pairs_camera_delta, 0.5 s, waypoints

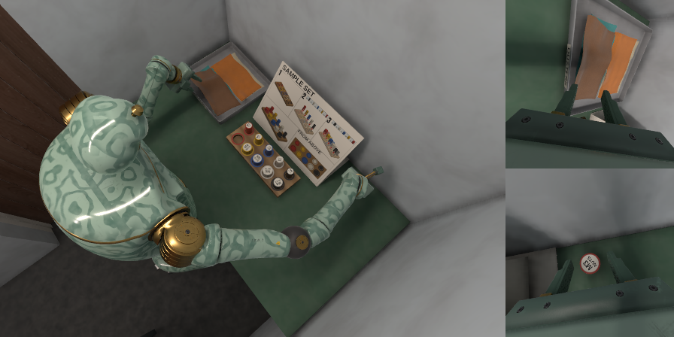R 423 43 1141, 44 -6 90, 65 71 -27, 63. L -243 -353 1219, 42 -1 91, 69 -65 -33, 45. Base. Camera 1164, -1 -34 -94

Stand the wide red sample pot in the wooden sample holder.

R: position x=+0 y=+5 z=+15 rotation rx=+0.0 ry=+0.1 rz=+0.1 grip=-3 | L: position x=+0 y=+0 z=+0 | base forward=+0 left=+0 turn_left=+0.0
